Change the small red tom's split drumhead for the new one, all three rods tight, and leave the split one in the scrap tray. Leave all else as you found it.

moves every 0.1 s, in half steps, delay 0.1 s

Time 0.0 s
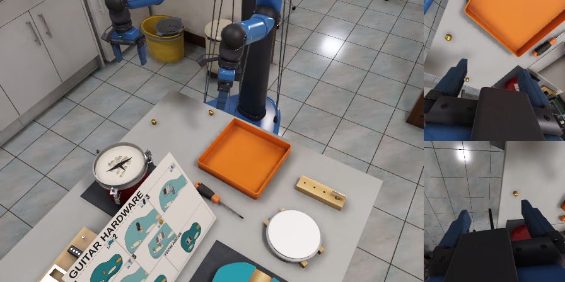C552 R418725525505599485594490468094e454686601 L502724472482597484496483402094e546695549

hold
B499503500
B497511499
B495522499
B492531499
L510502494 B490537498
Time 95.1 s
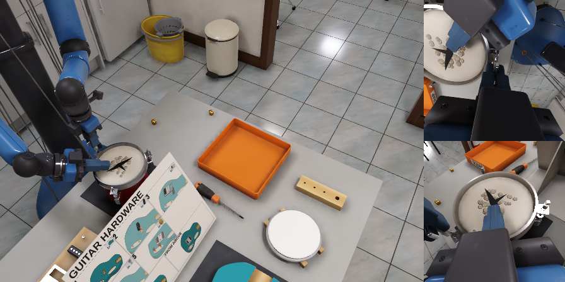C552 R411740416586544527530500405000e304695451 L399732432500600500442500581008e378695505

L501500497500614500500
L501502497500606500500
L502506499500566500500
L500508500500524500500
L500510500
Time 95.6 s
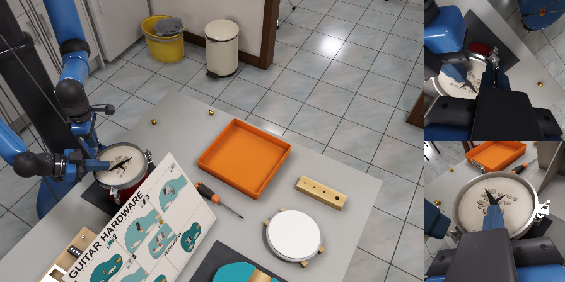C552 R411740416586544527530500405000e304695451 L398733432500600500500500600008e378695506

L502510499
hold
hold
hold
L502502499500452500500
L502502499500402500500
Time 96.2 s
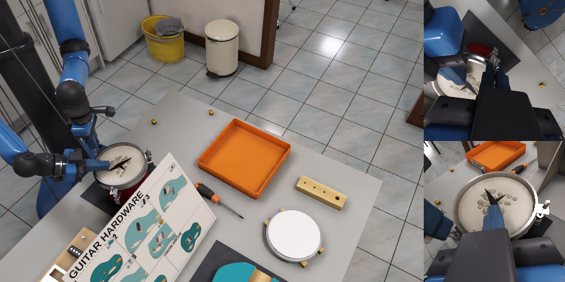C552 R411740416586544527530500405000e304695451 L398734432500600500495500600008e377695506

L502500499500386500500
L502500499502386499500
L502500499503386501500
L503500501500386500500
L503500501500386500500
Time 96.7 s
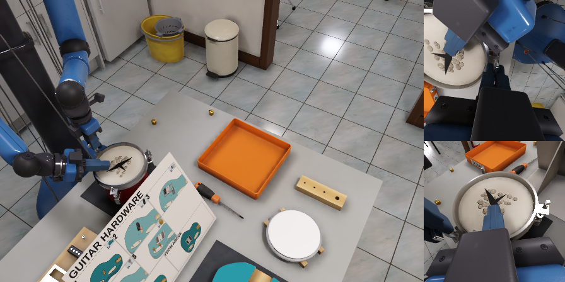C552 R411740416586544527530500405000e304695451 L398734432500600500410500544008e377695506

L501500502502386499500
L500500500502384499500
L500500500500386500500
L501500502501386502500
L501500502501386502500
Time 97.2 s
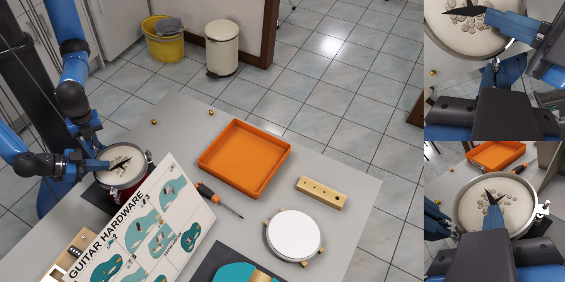C552 R412740416586544527530500405000e304695451 L399734432500600500426500433008e377695506

L500500500500386500500
L500500500502386499500
L500500500501384502500
L500500500501386502500
L500500500500386500500
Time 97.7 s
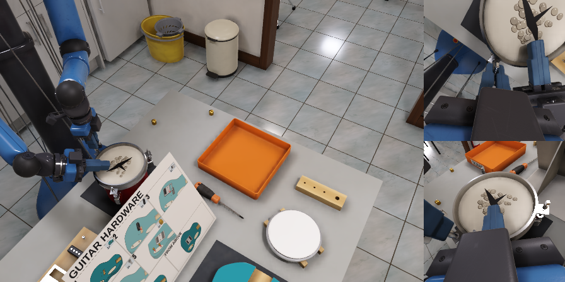C552 R412740416586544527530500405000e304695451 L399734432500600500525500403008e377695506

L500500500500386500500
L500500500500386500500
L500500500500386500500
L502500499500386500500
L502500499501392502500
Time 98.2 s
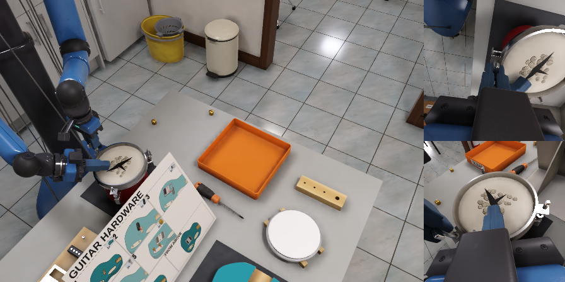C552 R411740416586544527530500405000e304695451 L398734432500600500594499467008e377695506

L502492499503432501500
L502484499502486499500
L502488499500546500500
L500496500500592500500
L500500500500610500500
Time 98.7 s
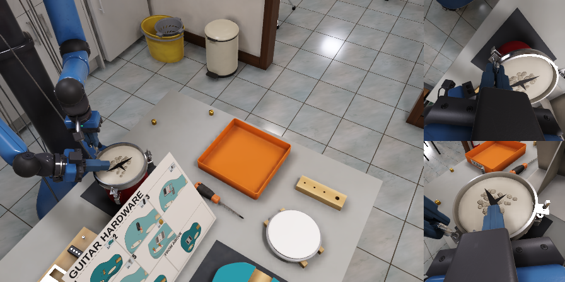C552 R411740416586544527530500405000e304695451 L398732432500600500596500471008e378695505

L502500499501612502500
L502500499501614502500
L501500497498614501500
L501502497498614501500
L502502499500614500500
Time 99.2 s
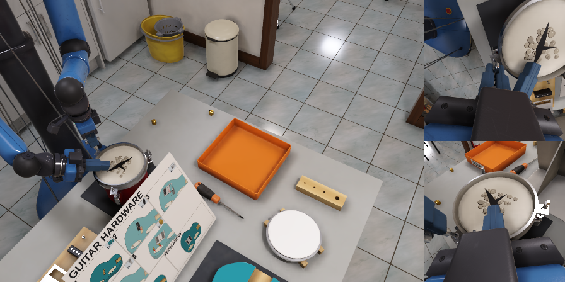C552 R411740416586544527530500405000e304695451 L398732432500600500520500402008e378695506

L502500499500614500500
L502500499501614502500
L502500499501614502500
L502500499500614500500
L501500497500614500500
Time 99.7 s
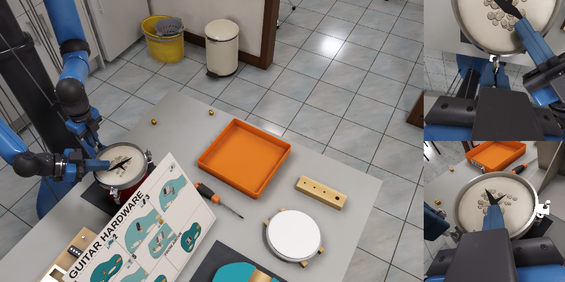C552 R411740416586544527530500405000e304695451 L399732432500600500423500437008e378695505

L501500497500614500500
L502500499500616500500
L500502500500614500500
L500502500500614500500
L502500499500614500500
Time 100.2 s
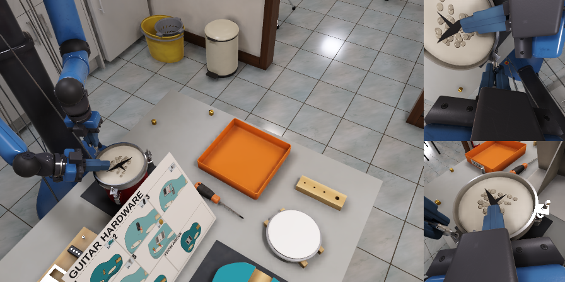C552 R411740416586544527530500405000e304695451 L398732432500600500404500529008e378695506

L502500499500614500500
L502500499501614502500
L502500499501616502500
L501500497500606500500
L501506497500566500500
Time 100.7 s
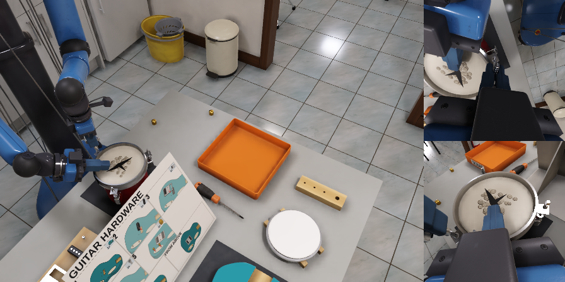C552 R411740416586544527530500405000e304695451 L398732432500600501490499599008e378695505

L502510499
L502510499
L500510500498500501500
hold
hold
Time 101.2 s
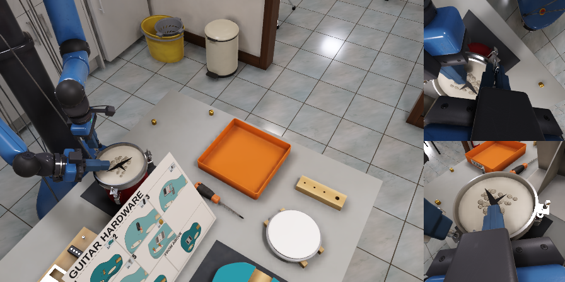C552 R411740416586544527530500405000e304695451 L398734432500600500500500600008e377695506

hold
L502500499502452499500
L502500499502404499500
L502500499502386499500
L503500501500386500500
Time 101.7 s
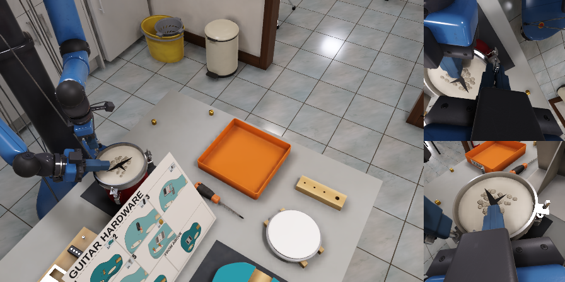C552 R411740416586544527530500405000e304695451 L398734432500600500446500584008e377695506

L503500501500386500500
L503500501501386502500
L502500499503386501500
L500500500502386499500
L501500502502386499500
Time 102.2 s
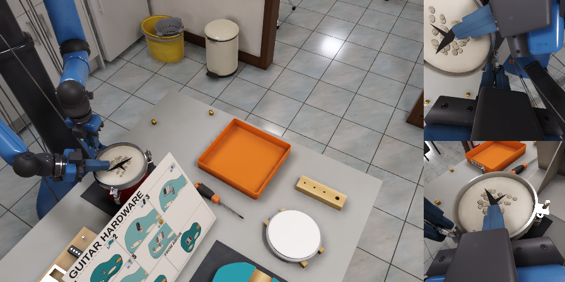C552 R411740416586544527530500405000e304695451 L398734432500600500400500491008e377695506

L501500502500386500500
L501500502500386500500
L501500502500386500500
L500500500501384502500
L500500500501384502500
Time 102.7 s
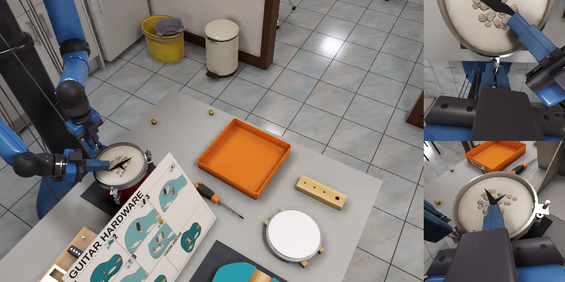C552 R411740416586544527530500405000e304695451 L399734432501600500452500413008e377695506

L500500500501386502500
L500500500500386500500
L500500500502386499500
L500500500503386501500
L500500500501386502500
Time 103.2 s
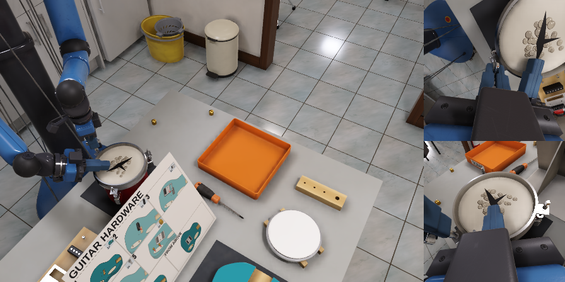C552 R411740416586544527530500405000e304695451 L399734432500600501564500423008e377695506

L500500500500386500500
L500500500500386500500
L502500499500394500500
L502492499500434500500
L502484499500484500500
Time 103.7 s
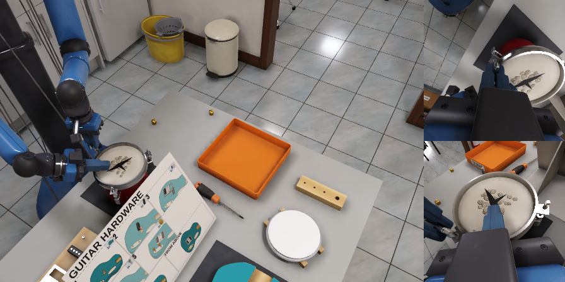C552 R411740416586544527530500405000e304695451 L398733432500600500600500505008e377695506

L502488499500544500500
L502496499500592500500
L500500500500612500500
L502500499500612500500
L502500499501612502500
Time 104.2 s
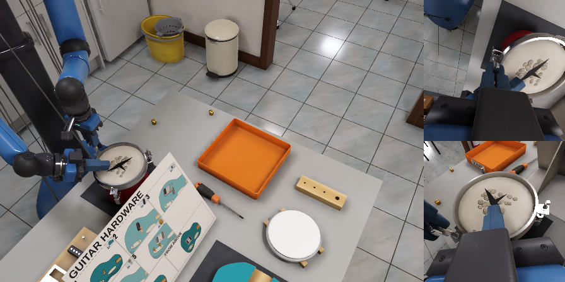C552 R411740416586544527530500405000e304695451 L398732432500600500575500434008e378695506

L501500497501614502500
L501502497500614500500
L502502499500614500500
L502500499500614500500
L502500499500614500500
